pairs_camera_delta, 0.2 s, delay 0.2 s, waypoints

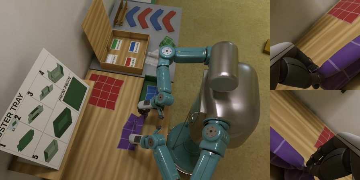R 51 136 1222, -1 52 86, -97 -23 13, 0, tips 16 46 123, 22 55 126, 4 48 123. L 5 296 1142, 1 46 89, 97 22 -13, 0, tips 18 -47 124, 21 -55 127, 5 -40 122. Base. Camera 1256, 0 -52 -85

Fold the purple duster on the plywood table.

R: position x=+24 y=+24 z=+28 rotation rx=-0.9 ry=+3.8 rz=-2.4 thumb thumb_x=+2 thumb_y=+22 thumb_z=-11 index index_x=-3 index_y=-20 index_z=-9 middle middle_x=+0 middle_y=-5 middle_z=-3 | L: position x=+22 y=+24 z=+28 rotation rx=-1.0 ry=+3.7 rz=-2.2 grip=+1 thumb thumb_x=+1 thumb_y=-26 thumb_z=-13 index index_x=-3 index_y=+25 index_z=-12 middle middle_x=+0 middle_y=+3 middle_z=-3 | base forward=-1 left=+0 turn_left=+0.0
